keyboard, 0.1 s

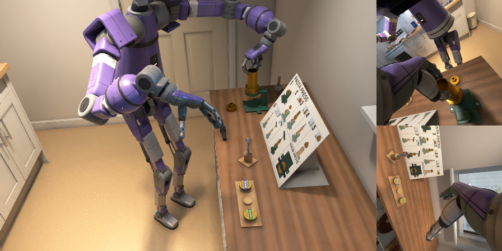R -24 643 805, 24 72 -65, 94 0 35, 96, tips 15 -12 123, 21 106 124, 4 106 125, -13 107 122. L 240 793 1432, 0 100 0, 97 0 22, 44, tips 26 -17 124, 24 -75 125, 6 -78 125, -11 -43 55. Base. Camera 1014, -6 61 79, 100 9 0

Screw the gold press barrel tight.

L> d4 r13 w1 k1 q1 z12 thumb -4 1 0 index 0 -2 0 middle 0 2 0 ring 0 -1 0
